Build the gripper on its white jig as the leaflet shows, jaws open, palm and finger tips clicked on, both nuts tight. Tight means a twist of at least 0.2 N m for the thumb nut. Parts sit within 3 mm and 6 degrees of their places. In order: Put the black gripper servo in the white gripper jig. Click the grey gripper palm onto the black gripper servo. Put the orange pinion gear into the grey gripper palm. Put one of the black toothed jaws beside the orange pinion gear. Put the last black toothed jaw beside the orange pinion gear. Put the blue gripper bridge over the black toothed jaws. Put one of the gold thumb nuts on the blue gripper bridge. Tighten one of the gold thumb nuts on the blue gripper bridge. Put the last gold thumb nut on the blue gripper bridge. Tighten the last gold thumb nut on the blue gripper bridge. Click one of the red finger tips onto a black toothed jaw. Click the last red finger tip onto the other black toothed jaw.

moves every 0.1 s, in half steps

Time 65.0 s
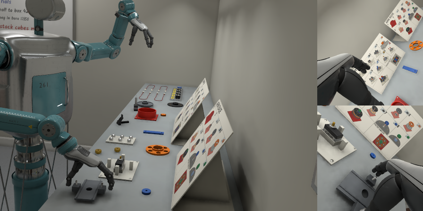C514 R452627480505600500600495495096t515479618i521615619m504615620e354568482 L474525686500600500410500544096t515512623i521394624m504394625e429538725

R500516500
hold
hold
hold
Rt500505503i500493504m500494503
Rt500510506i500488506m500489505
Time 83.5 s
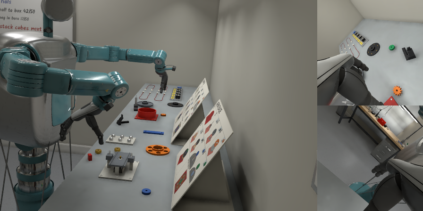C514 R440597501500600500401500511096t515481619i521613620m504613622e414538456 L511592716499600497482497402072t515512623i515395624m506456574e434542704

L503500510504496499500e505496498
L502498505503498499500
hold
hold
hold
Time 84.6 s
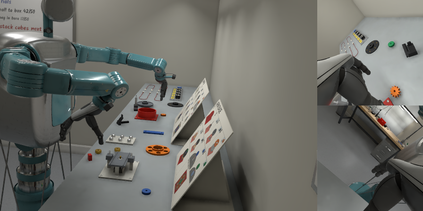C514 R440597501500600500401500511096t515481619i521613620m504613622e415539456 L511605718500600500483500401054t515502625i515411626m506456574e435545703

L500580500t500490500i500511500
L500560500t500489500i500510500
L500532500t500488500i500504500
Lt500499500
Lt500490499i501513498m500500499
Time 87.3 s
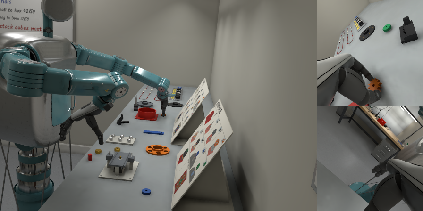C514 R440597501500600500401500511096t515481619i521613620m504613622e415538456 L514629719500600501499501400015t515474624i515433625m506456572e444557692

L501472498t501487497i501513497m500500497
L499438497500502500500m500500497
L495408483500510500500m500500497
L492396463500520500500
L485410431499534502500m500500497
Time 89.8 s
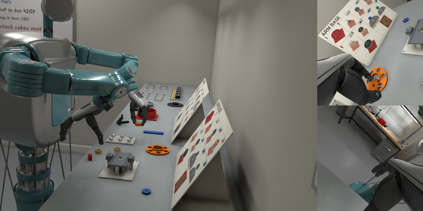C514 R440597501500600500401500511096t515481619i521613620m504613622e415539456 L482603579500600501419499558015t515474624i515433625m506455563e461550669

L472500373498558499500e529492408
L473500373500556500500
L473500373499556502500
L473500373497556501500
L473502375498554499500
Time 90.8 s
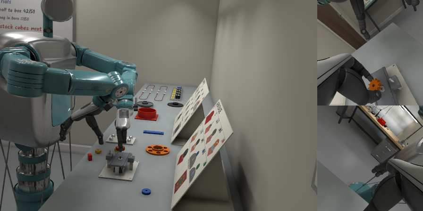C514 R440597500500600500401500511096t515481619i521613620m504613622e415538456 L470611525500600500485500599015t515474624i515433625m506455563e462555621

L499536496
L502522501
hold
hold
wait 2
L500500500502502501500
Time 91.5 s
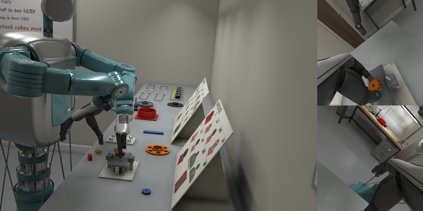C514 R440597501500600500401500511096t515481619i521613620m504613622e415539456 L470615525500600500484500599015t515474624i515433625m506455563e461558620

L503500499
L503502497
L503504497
L503504499
L501506498
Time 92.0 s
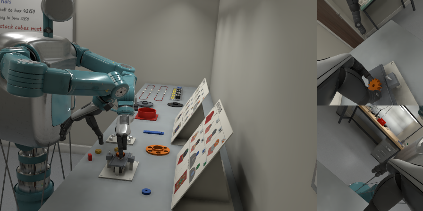C514 R440597501500600500401500511096t515481619i521613620m504613622e415539456 L471615524500600501485499599015t515474624i515433625m506455563e461558619

L500508500
L500508500
L502508501
L500508500
L500508500
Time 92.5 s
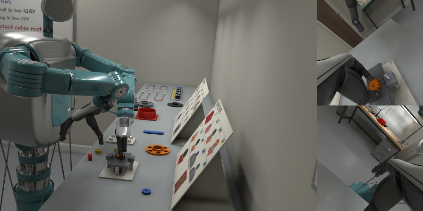C514 R440597501500600500401500511096t515481619i521613620m504613622e415538456 L471617524500600501485499599015t515474624i515433625m506455563e460559618

L500506500
Lt500487497m500500499
hold
hold
Rm500499500
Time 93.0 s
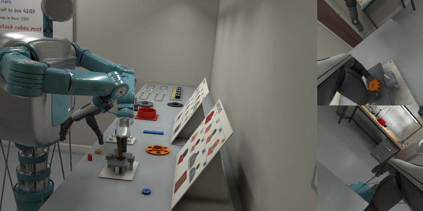C514 R440597501500600500401500511096t515481619i521613620m504613622e415538456 L471618524500600500485500599015t515474624i515433625m506455563e460560618

Rt500502501i498498501m500485501
Rt500504503i496495503m500454491
Rt500507504i495494503m501436465
Ri496494503m502451457
Rm502477464
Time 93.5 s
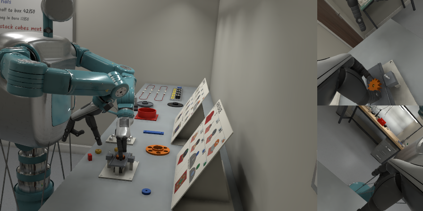C514 R440597501500600500401500511075t515487623i516607623m506547586e415539456 L471618524500600500485500599015t515474624i515433625m506455563e460560618

hold
Rm500498493
hold
hold
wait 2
Rt500509501i500494501 Lt500493498i501507498
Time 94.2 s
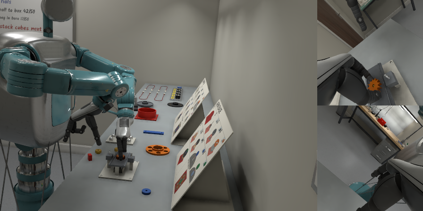C514 R440597501500600500401500511070t515488623i515603625m506544574e415539456 L471618524500600500485500599015t515474624i515433625m506455563e460560618

Rt500515501i500488501 Lt500499500i500501500
Rt500515501i500489500 Lt500501500i500499500
Rt500512500i500493499 Lt500501500i500498500
Rt500513500i500493499 Lt500501500i500497500
Rt500514500i500488500 Lt500502500i500497500
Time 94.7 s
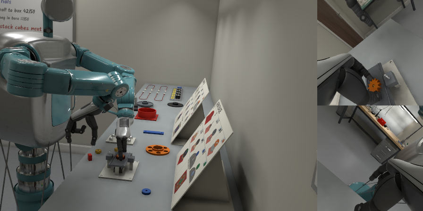C514 R440597501500600500401500511040t515510624i516587625m506544574e415539456 L471618524500600500485499599018t515477624i515432625m506455563e460560618

Rt500512500i500488500 Lt500505500i500493500m500501504
Rt500510500i500488500 Lt500506500i500493500m500502507
Rt500499500i500498500 Li500493501m500501509
Rt500505499i500493499m500500498 Lt501503500
Rt500501500i500496500m501500500 Lt501501500i501495501m500499504
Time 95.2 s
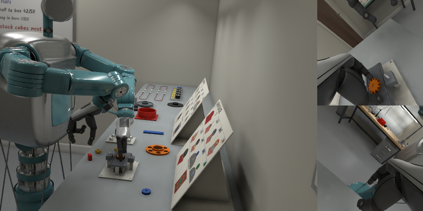C514 R440597501500600500401500511023t515520624i516574625m506544573e415538456 L471618524500600500485499599026t515482624i515426625m506457572e460560618

Rt500503500 Lt500498500i500496500m500500502
Rt500505499i500495499m500500501 Lt500498500m500500502
Rt500501500i500499500
Rt500504499i500496499
Rt499498501i499502501 Li500498500
Li500499500
hold
Lt500496499i500502500
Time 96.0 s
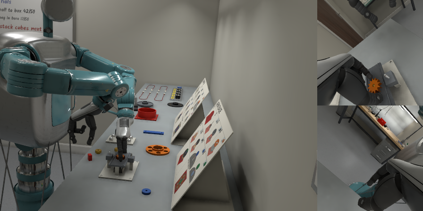C514 R440597501500600500401500511020t515522625i515571626m506543574e415538456 L471618524500600500485499599025t515481624i515425625m506457574e460560618

Lt501491498i501507499m500500498
L500488500t501487498i501512498m500500497
L499460502i501512498m500500497
L503434520500502500500t499507501i499496501m500500502
L508432560500506500500t499511502m500500502
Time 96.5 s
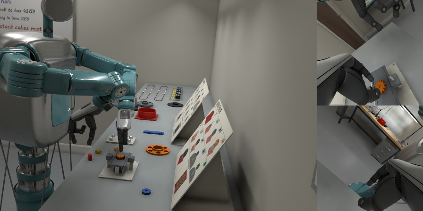C514 R440597500500600500401500511020t515522625i515571626m506543574e415538456 L471608527500600501486499599015t516474623i516431625m506457572e462556621

L515446599499508502500t499510502m500500502
L521468625499510502500m500500501e518480621
L521484637502512501500t500501500
L519492641502512501500
L520494639501512503500
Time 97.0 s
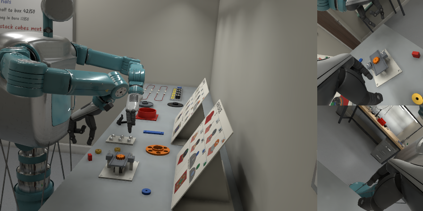C514 R440597500500600500401500511020t515522625i515571626m506543574e414538456 L476602561500600500495500600024t515480625i515426625m506457574e465552652

L520496639501512503500
L519496641502512501500e460494615
L521496642502512501500e454490609
L522494640502512501500e447492600
L522496640499512502500e443494588
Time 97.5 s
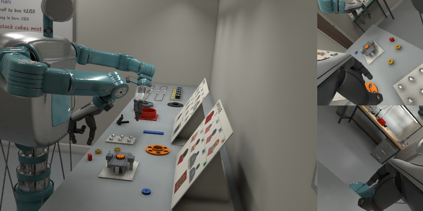C514 R440597501500600500401500511020t515522625i515571626m506543574e414539456 L482600598500600500506500600024t515480625i515426625m506457574e454551682

L521496642499512502500e442492577
L521496642502512501500e445490565
L522496640502512501500e449490554
L522494640502512501500e455492543
L521496642502512501500e459490536
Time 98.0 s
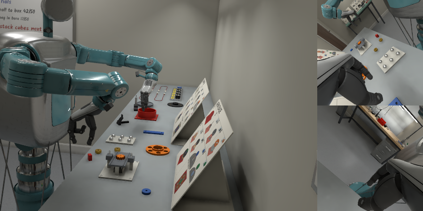C514 R440597501500600500401500511020t515522625i515571626m506543574e415538456 L488598635500600500517500599024t515480625i515426625m506457574e440549699

L521496642500512500500e469488527
L519494635500512500500
L518496621502510501500
L516498602502508501500
L513498577502508501500
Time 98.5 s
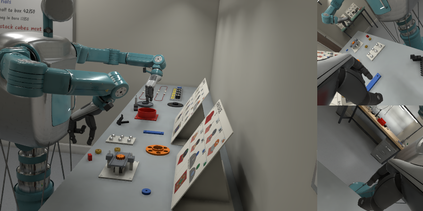C514 R440597501500600500401500511020t515522625i515571626m506543574e415538456 L492597666500600500526500597024t515480625i515426625m506457574e434547704

L508498550
L504500523
hold
hold
hold
B500502499
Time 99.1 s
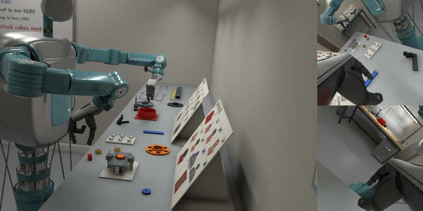C514 R440597501500600500401500511020t515522625i515571626m506543574e415538456 L493597671500600500527500596024t515480625i515426625m506457574e434547703

B499507497
B497516493
B496526489
B495534485
B493542482
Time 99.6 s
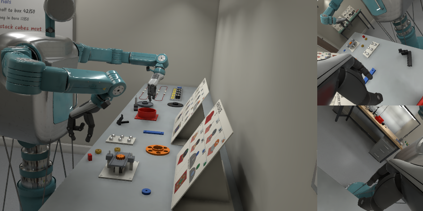C514 R437597509500600500401500514020t515522625i515571626m506543574e410538465 L496597677500600501530499595024t515480625i515426625m506457574e438547712

B492549479
B492554476
B492558474
B491562473
B490565472
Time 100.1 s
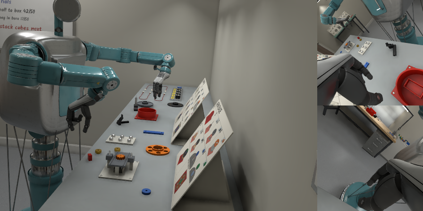C514 R429597534500600500403500523020t515522625i515571626m506543574e398539493 L504597696500600501539499592024t515480625i515426625m506457574e449547736

B490566471
B491566471
B491565472
B491562473
B492558475
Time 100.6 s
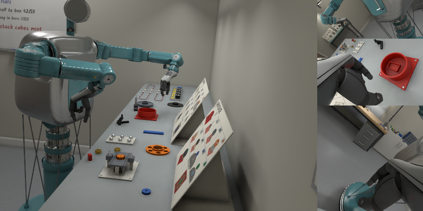C514 R423597565500600500406500534020t515522625i515571626m506543574e388539527 L515597717500600500549499587024t515480625i515426625m506457574e466547763

B492553477
B493547479
B494540482
B495533485
B496524489
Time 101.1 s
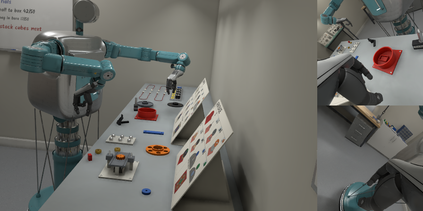C514 R421597586500600500409500541020t515522625i515571626m506543574e383538551 L525597731500600500556500583024t515480625i515426625m506457574e479547780

B497516493
hold
hold
hold
hold
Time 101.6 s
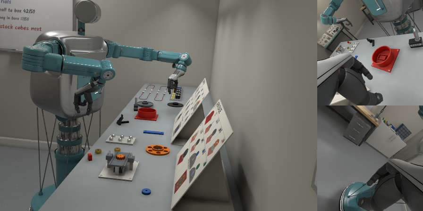C514 R421597589500600500409500542020t515522625i515571626m506543574e382538555 L526597733500600500557499582024t515480625i515426625m506457574e481547782

hold
hold
hold
R514502526500506500500
R530506560500514500500
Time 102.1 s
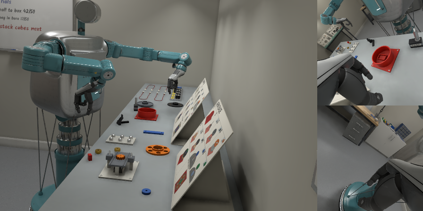C514 R422597591500600500410500544020t515522625i515571626m506543574e384539555 L526597733501600500557499582024t515480625i515426625m506457574e481547783

R547510589500522500500
R555512607500528500500e580506527
R561512620500530500500e586506533
R563512625501532498500e589510543
R565512627503532499500e585514548
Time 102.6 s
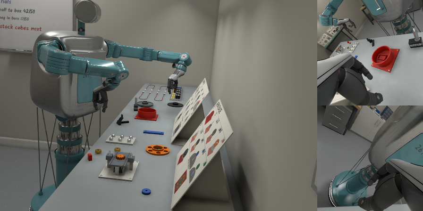C514 R436600619499600499423500564020t515522625i515571626m506543574e405541563 L526597733500600500557499582024t515480625i515426625m506457574e481547783

R563512625503532499500e582512555
R563512625503532499500e578514560
R564514623501532498500e574514567
R557518612501530498500e565514568
R550520597501524498500e550514561
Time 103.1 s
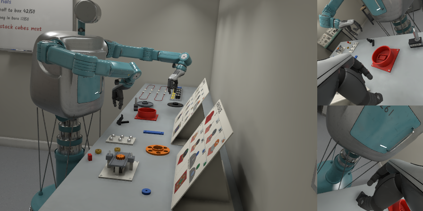C514 R453604651499600499444500583020t515522625i515571626m506543574e426544580 L526597733501600500557499582024t515480625i515426625m506457574e481547783

R536526570501516496500e535516549
R524528547501510496500e522516533
R513518522
R506506506
hold
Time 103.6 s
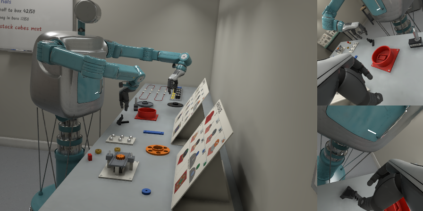C514 R459609663500600500451500587020t515522625i515571626m506543574e432547588 L526597733500600500557499582024t515480625i515426625m506457574e481547783

hold
R489522494502502501500
R483544489502504501500
R486554493
R496548499
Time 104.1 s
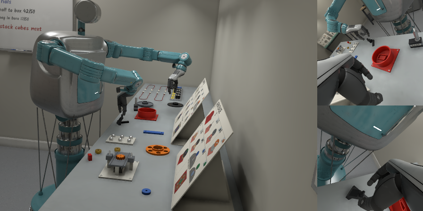C514 R456616661500600501453499588020t515522625i515571626m506543574e430552586 L526597733501600500557499582024t515480625i515426625m506457574e481547783

R500540500e502516507
R500530500
R500516500
hold
R500500500
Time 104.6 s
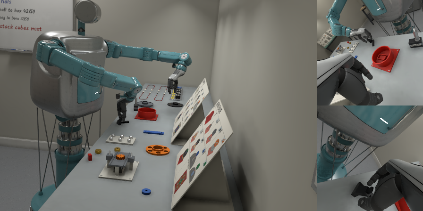C514 R456623661500600501453500588020t515522625i515571626m506543574e430555587 L526597733500600500557499582024t515480625i515426625m506457574e481547783

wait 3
Rt500508500i500493500
Rt501513500i501487500
Rt501509500i501491500
Rt501507498i501493498m500500499
Rt501512496i502488496m500500497
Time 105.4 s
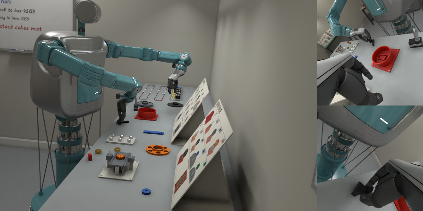C514 R456623661500600500453500588007t515531625i516562626m506544574e430555587 L526597733500600500557499582024t515480625i515426625m506457574e481547783

Rt501518494i502483494
R500484500m500500497
R500456500m500500497
R502426494500506500500i503484494m500500497
R502402482500514500500m500500497e487442470
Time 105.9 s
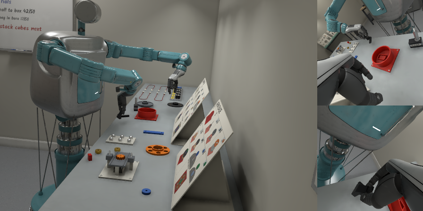C514 R456611660500600500455500590005t515532624i516561625m506544569e429551585 L526597733500600500557499582024t515480625i515426625m506457574e481547783

R506398460499526502500e470434453
R509410433499538502500m500500497
R511434410500548500500
R513462392500554500500
R515484382500556500500t502517494m500500497e411484434
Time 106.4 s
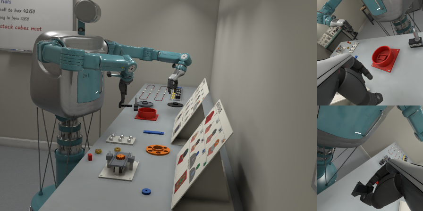C514 R459593638501600500494500600005t515532624i516561625m506544566e414538569 L526597733500600500557499582024t515480625i515426625m506457574e481547782

R516496378499558502500e412488445
R516500378499560502500e413494454
R516502378500560500500m500501499e417496464
R516500378500558500500e424498470
R516500378500558500500e431496479
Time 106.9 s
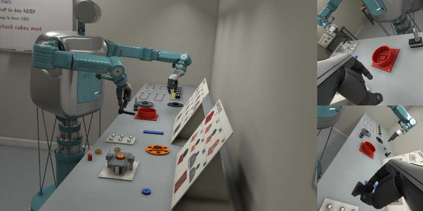C514 R463593606500600501547499588006t515532624i516561625m507545563e391536557 L526597733500600500557499582024t515480625i515426625m506457574e481547783

R516502378500558500500
R516500378498560499500
R516502380497560501500
R518500379498558499500
R516500378498558499500
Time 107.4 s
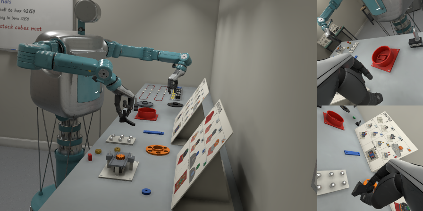C514 R468593573500600501586500550006t515532624i516561625m507545563e378536554 L526597733500600500557499582024t515480625i515426625m506457574e481546782

R516500378498560499500e488492498
R516500380498560499500e496490499
R517502381498558499500e506494500
R515506388500550500500
R513514405500542500500
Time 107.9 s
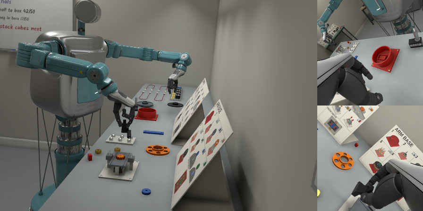C514 R471594542500600501600500502006t515532624i516561625m507545563e378535554 L526597733501600500557499582024t515480625i515426625m506457574e481547783

R511522428498530499500
R509530452497516501500t503516495
R505528474497508501500
R503514491
hold
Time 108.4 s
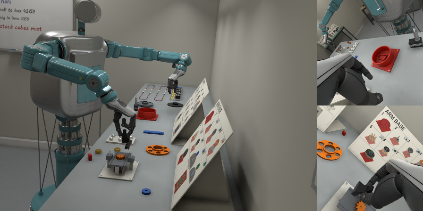C514 R473600533500600500599501490006t516532624i516561625m507545563e382538555 L526597733500600500557499582024t515480625i515426625m506457574e481547783

hold
R493504495499500497500
R487508489497500497500
R488520491
R495532496
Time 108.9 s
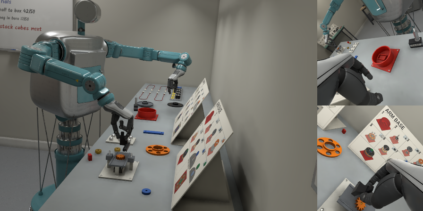C514 R471603531501600499599499490006t516532624i516561625m507545563e380539555 L526597733501600500557499582024t515480625i515426625m506457574e481547783

R498534499
R500524500
R500512500
hold
hold
hold
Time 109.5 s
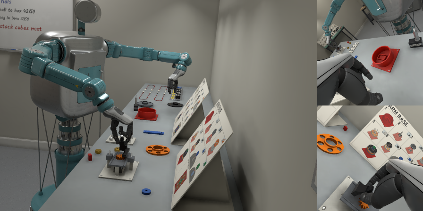C514 R471607531501600499599499490006t516532624i516561625m507545563e380541555 L526597733500600500557499582024t515480625i515426625m506457574e481547783

R501502503499500497500
R501504504497500497500
R501506503
R503504499
R503504497
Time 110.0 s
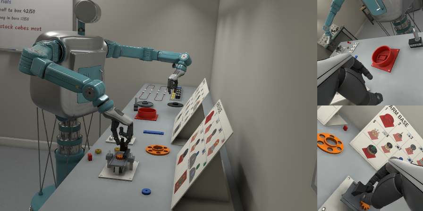C514 R471608531502600497599497490006t516532624i516561625m507545563e380541555 L526597733500600500557499582024t515480625i515426625m506457574e481547783

R503504497
R503506499
R500508500
R498510499
R498510499500498500500
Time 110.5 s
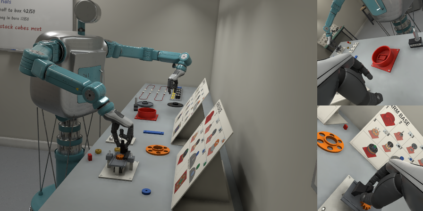C514 R471610531502600498599497490006t516532624i516561625m507545563e381542555 L526597733500600500557499582024t515480625i515426625m506457574e481547783

R500508500500490500500
R500506500500486500500
R500504500500506500500e500490500
R500504500500528500500
R500504500500516500500
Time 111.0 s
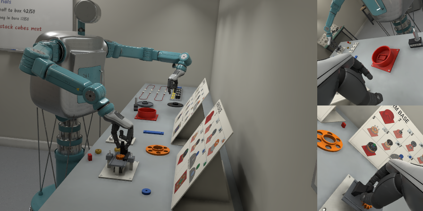C514 R471611531502600497599497485006t516532624i516561625m507545563e381541555 L526597733500600500557499582024t515480625i515426625m506457574e481547783

R500506500500494500500
R500504500500488500500
R500504500
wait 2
R500500500
hold
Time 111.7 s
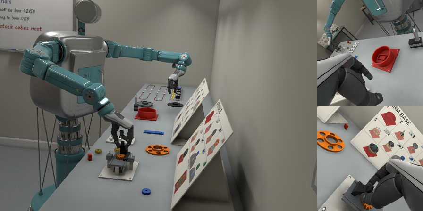C514 R471611531502600497599497490006t516532624i516561625m507545563e382542555 L526597733500600500557499582024t515480625i515426625m506457574e481547783

hold
hold
Rt501510497i501490497 L513504500500480500500t500498500
Rt500502500i500498500 L526508499500458500500t500494499i500505499m500500499
Rt500499500i500501500 L540510500500438500500t500498500i500502500m500499500
Rt500499500i500501500 L549512499500424500500t500496500i500503500
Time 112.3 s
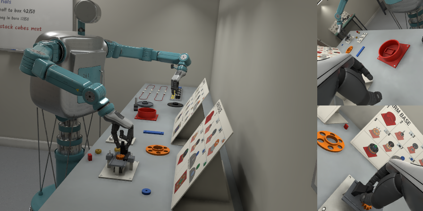C514 R471611531503600497599497490008t516531624i516563626m507545563e382542555 L531598733500600501533499594019t515477624i515429625m506457573e479547785

Rt500498500i500502500 L556514499500414500500t501493499i501507499m500500498
Rt500498500i500502500 L558516498498412499500t500501500i500500501m500500501
Rt500492500i500508500m500499503 L558518500499410497500i500498500
R500496500i500507500m500500504 L556518499499410497500e488488515
R500476500m500500506 L550518497499418497500e495488507
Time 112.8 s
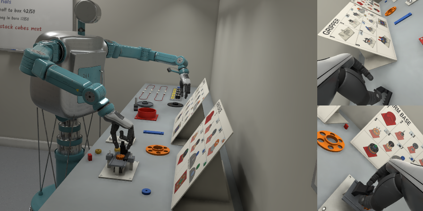C514 R471611531503600497599497490017t516524624i516570626m507544565e381542555 L546603733499600501454499589019t515477624i515429625m506456574e476547789

R498452499m500500506 L544520497499430497500e503500497
R489436507500490500500m500500506 L535526498499448497500
R477434515502476501500t499500500m500499505 L526528499501466498500
R461454526501454503500 L513520500500484500500
R448474537501434503500
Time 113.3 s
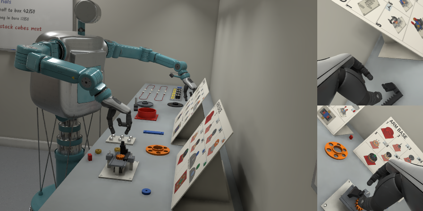C514 R467597534502600498600498508020t515522624i516572626m507543573e375538554 L554609732499600500422500563020t515478624i515429625m506456574e477548787

R442490543501420503500
R440496542502414501500
R442500543501414503500e502502501 L501500498
R443502541501416503500i499500500e515498499
R448502539501420503500
